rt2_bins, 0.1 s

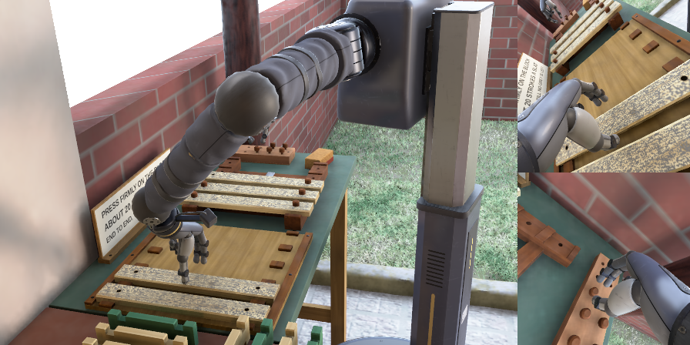R 566 -216 66, 0 0 -100, 96 29 0, 23, tips 16 28 125, 23 66 125, 6 66 125, -10 40 66, -21 39 59. L 284 453 46, 0 0 -100, -28 96 0, 61, tips 15 -8 124, 24 -85 125, 7 -85 125, -10 -40 66, -22 -39 59. Base. Camera -424 1211 691, 52 -76 -39, -83 -55 -5

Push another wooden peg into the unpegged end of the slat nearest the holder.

0 128 128 124 128 128 128 194 128 128 128 128 128 128 128 128 128 128 128 128 128 128 128 128 128 128 128 128 128 92 128 128 128 128 128 128 128 128 128 128 128 128 128 128 128 128 128 128
